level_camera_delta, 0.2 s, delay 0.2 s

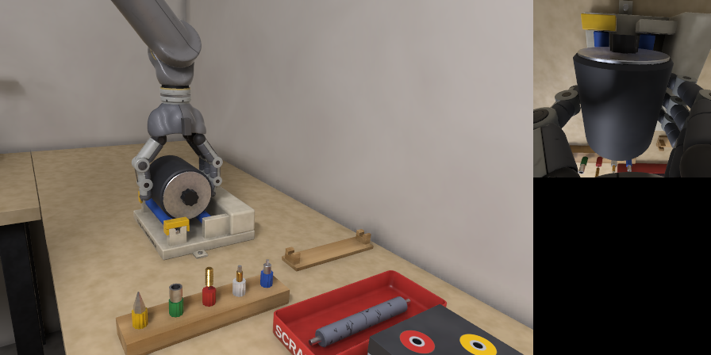R -175 268 776, 0 100 0, 85 0 53, 107, tips 0 -68 176, 30 62 178, 0 62 178, -30 62 178. Base. Camera 1175, 1 30 96, 100 -5 0

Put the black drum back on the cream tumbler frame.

R498501500500500500527t500488500i500517500m500517500r500517500 B500500500
